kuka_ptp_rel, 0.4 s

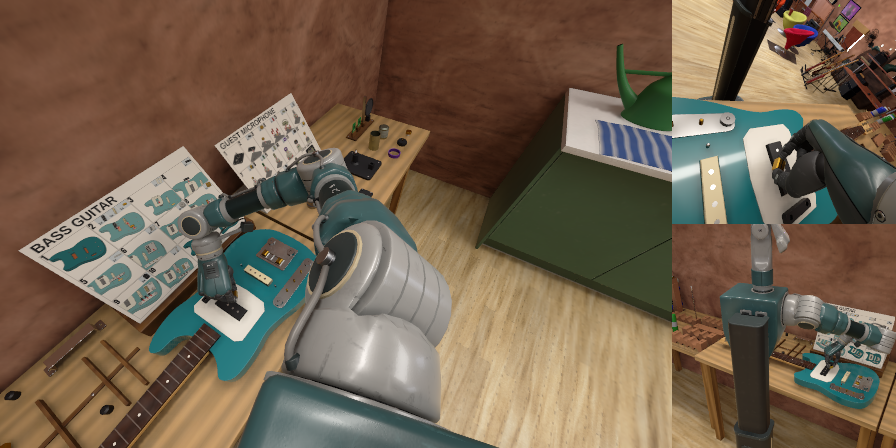R joints 41 58 -64 85 105 -77 -104, 414 -253 107, 0 0 -100, -48 88 0, 5, tips 15 32 124, 17 60 125, 6 45 62, -10 43 56, -22 41 51. Torso joints 857. Base. Head -74 53. Camera 73 -77 770, 16 -58 -80, -96 -27 0

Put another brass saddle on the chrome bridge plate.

PTP_REL {A1 -10.03, A2 11.88, A3 5.42, A4 -0.24, A5 10.31, A6 12.24, A7 3.36}
GRIP(0.0)
SET_thumb({thumb_x 1.1, thumb_y 0.0, thumb_z -0.2})
